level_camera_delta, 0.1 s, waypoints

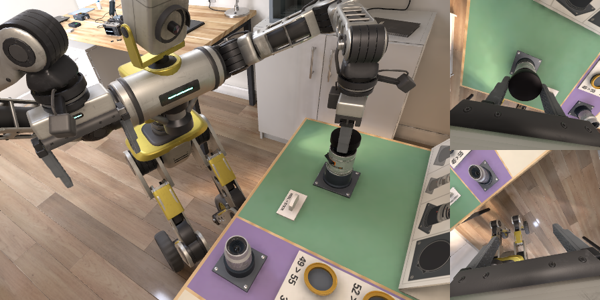R -250 321 357, 0 100 0, -81 0 -58, 110. L 215 436 496, 0 100 0, -42 0 -91, 62. Base. Camera 1376, -8 66 74, 99 12 0

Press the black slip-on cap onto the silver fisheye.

R500500500 L500501499500501500485 B500500500
